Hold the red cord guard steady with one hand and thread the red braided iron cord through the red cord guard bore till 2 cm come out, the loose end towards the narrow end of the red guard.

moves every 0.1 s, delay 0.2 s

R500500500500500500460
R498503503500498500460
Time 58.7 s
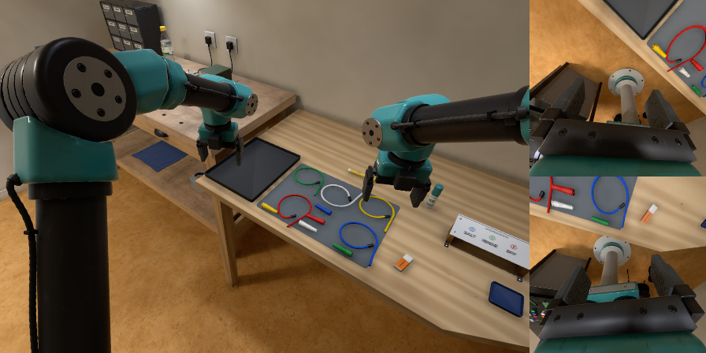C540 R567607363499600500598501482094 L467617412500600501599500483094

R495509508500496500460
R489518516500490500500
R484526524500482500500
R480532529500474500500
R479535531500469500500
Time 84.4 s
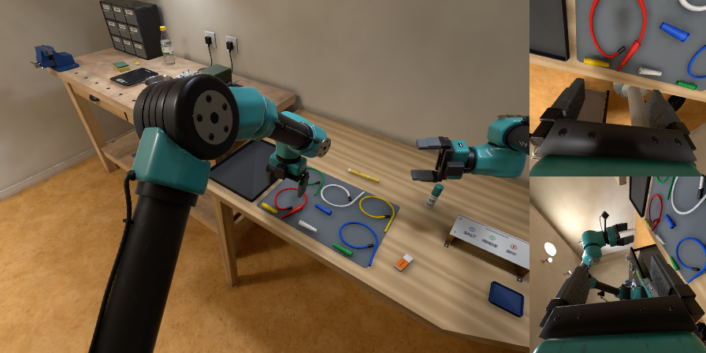C540 R599610404404517523517598497094 L514640408500600500584500446094

done
